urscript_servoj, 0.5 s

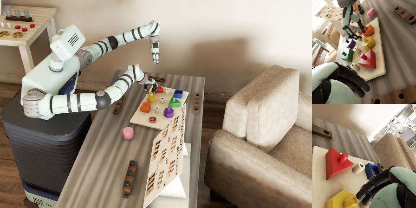R joints 113 3 -73 64 83 -71 68, 521 271 86, -1 5 -100, 72 69 3, 18, tips 13 24 105, 17 54 105, 3 54 105. L joints 17 81 28 76 151 -123 -23, 454 546 122, 1 0 -100, -50 87 0, 32, tips 13 -17 105, 17 -62 105, 4 -62 105. Torso joints 110. Base. Camera 1057 -1238 1260, -25 74 -62, 95 32 1
servoj([1.9715, 0.0441, -1.2662, 1.1129, 1.4429, -1.2451, 1.1845]) # right
rq_move(199) # right
set_thumb([0.013, 0.024, 0.105]) # right
set_index([0.017, 0.054, 0.105]) # right
set_middle([0.003, 0.054, 0.105]) # right
servoj([0.3036, 1.4058, 0.4937, 1.3259, 2.6329, -2.1418, -0.4030]) # left
rq_move(153) # left
set_thumb([0.013, -0.017, 0.105]) # left
set_index([0.017, -0.062, 0.105]) # left
set_middle([0.004, -0.062, 0.105]) # left
set_torso([0.110])
set_base([0.000, 0.000, 0.0000])

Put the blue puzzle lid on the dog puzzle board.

servoj([1.8250, 0.4596, -1.1866, 1.5965, 1.5895, -1.2475, 0.8687]) # right
rq_move(39) # right
set_thumb([0.013, -0.001, 0.105]) # right
set_index([0.017, 0.080, 0.106]) # right
set_middle([0.003, 0.080, 0.105]) # right
servoj([-0.1373, 1.1782, 0.8978, 1.8529, 2.6243, -2.0956, -0.2208]) # left
rq_move(154) # left
set_base([0.000, 0.000, -0.0002])
